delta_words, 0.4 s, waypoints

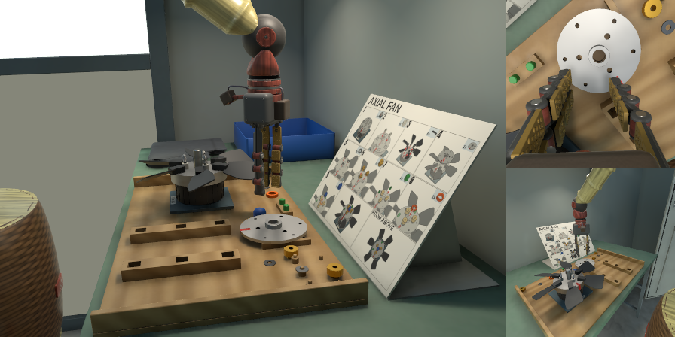R 16 268 841, -1 100 0, -40 -1 -92, 45. Base. Camera 387, -1 28 96, 100 3 0

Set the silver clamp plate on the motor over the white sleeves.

R right 20 down 26 near 32 cw 32 tipright 1 close 1 B500500500
